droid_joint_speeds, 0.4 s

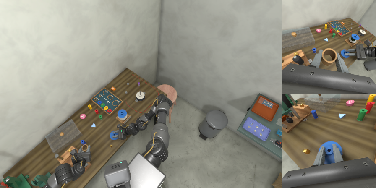R joints 63 61 -118 122 15 -29 -116, 466 -227 31, 62 51 -60, 64 -77 0, 25. L joints 74 21 -73 132 -75 -49 -42, 484 -11 224, 57 -57 -59, -71 -70 0, 40. Torso joints 796. Base. Camera -31 -46 1392, 36 -39 -85, -77 -64 -3

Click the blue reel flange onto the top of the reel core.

[0.03, 0.02, 0.01, 0.03, -0.04, -0.01, 0.02, 0.81, 0.00, 0.00, 0.00, 0.00, 0.00, 0.00, 0.00, 0.65, 0.000, 0.000, 0.000, 0.000]
